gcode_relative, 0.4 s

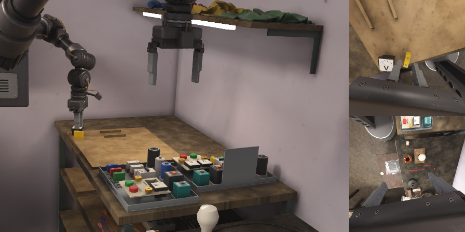R 460 -477 448, 0 0 -100, 97 26 0, 110. L 339 435 73, 0 0 -100, -43 -90 0, 30. Camera 128 -1478 628, 31 92 -25, 95 -30 7

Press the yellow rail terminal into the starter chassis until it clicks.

T2 G91 G1 X0.8 Y0.3 Z-28.1 A0.0 B0.0 C-0.2 S29.6
